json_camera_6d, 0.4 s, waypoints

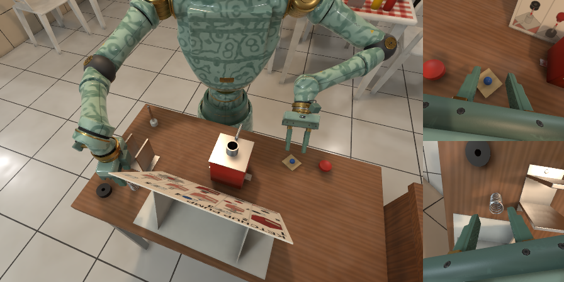R -268 104 707, 3 59 80, -1 -80 59, 46. L 287 25 783, -14 99 6, -98 -15 14, 43. Camera 732, -2 -58 -81
{"right": {"position": [-0.268, 0.104, 0.707], "rotation": [-0.999, 0.029, 0.017, -0.013, -0.804, 0.594], "gripper": 0.046}, "left": {"position": [0.287, 0.025, 0.783], "rotation": [-0.151, 0.038, -0.988, -0.978, -0.151, 0.143], "gripper": 0.043}}

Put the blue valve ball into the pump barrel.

{"right": {"position": [-0.268, 0.104, 0.707], "rotation": [-0.999, 0.029, 0.017, -0.013, -0.804, 0.594], "gripper": 0.046}, "left": {"position": [0.289, 0.068, 0.816], "rotation": [-0.150, 0.040, -0.988, -0.978, -0.153, 0.142], "gripper": 0.043}}
